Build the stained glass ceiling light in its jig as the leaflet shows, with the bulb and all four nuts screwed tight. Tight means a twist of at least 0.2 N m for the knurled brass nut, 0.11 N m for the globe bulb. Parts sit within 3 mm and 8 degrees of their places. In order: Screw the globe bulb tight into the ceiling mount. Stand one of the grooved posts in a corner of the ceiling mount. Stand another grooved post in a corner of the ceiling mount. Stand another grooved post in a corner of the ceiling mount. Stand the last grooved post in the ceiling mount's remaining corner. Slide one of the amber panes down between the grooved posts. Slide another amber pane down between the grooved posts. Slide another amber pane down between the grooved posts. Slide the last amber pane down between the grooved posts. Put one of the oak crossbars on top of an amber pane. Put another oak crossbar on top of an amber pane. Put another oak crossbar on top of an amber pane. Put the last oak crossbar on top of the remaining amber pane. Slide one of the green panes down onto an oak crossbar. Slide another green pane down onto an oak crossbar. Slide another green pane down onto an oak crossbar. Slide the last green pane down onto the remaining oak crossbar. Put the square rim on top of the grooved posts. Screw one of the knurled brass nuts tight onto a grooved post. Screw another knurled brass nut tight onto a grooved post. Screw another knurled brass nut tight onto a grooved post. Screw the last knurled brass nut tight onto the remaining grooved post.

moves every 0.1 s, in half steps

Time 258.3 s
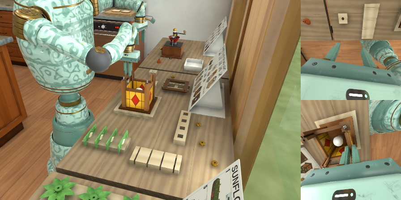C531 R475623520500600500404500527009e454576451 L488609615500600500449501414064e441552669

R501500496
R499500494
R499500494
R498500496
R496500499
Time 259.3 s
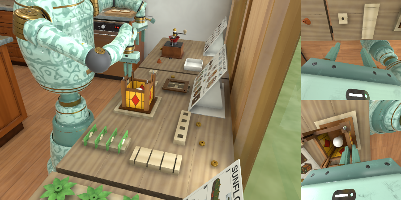C531 R475624520500600500404500527009e453577451 L488609615500600500449501414064e441552669

hold
hold
hold
R500508500501500498500
R500516500
R498518499
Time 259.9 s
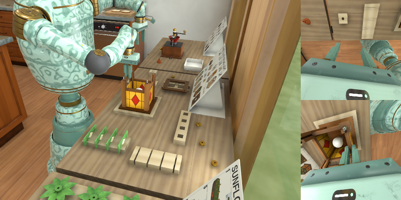C531 R475626520500600500404500527009e453579451 L488609615500600500449501414064e441552669

R498516499
R500512500
hold
hold
hold
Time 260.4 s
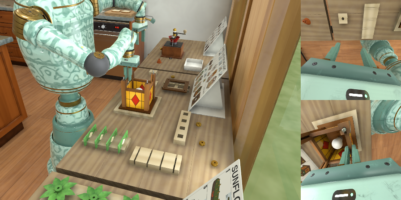C531 R475629519500600500404500527009e452581451 L488609615500600500449501414064e441552669

R497508501
R498516499
R500512500
hold
hold
hold
